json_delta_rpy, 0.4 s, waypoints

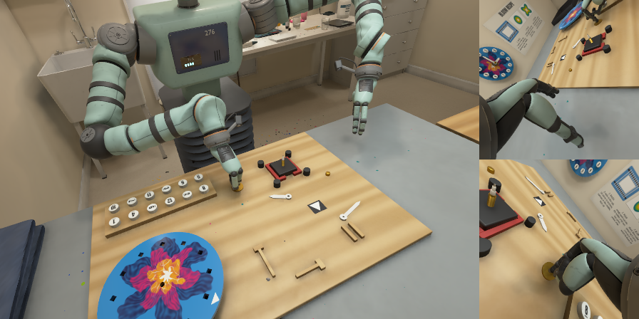R 504 -71 25, 0 0 -100, 100 0 0, 0, tips 17 37 68, 15 37 104, 5 37 63. L 497 310 86, 0 -1 -100, -77 64 0, 81, tips 13 10 103, 18 -89 104, 3 -89 105. Base. Camera 955 -204 480, -74 25 -62, 40 91 -10

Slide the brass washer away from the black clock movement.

{"right": {"position": {"x": 0.9, "y": -6.3, "z": 4.6}, "rotation": {"roll": 0.1, "pitch": -0.2, "yaw": 0.2}, "thumb": {"thumb_x": 0.0, "thumb_y": 0.1, "thumb_z": 0.0}, "index": {"index_x": -2.1, "index_y": 6.4, "index_z": 2.1}, "middle": {"middle_x": 0.2, "middle_y": -0.3, "middle_z": 0.4}}, "left": {"position": {"x": 0.5, "y": -0.1, "z": -0.1}}, "base": {"forward": 0.1, "left": -0.7, "turn_left": 0.0}}
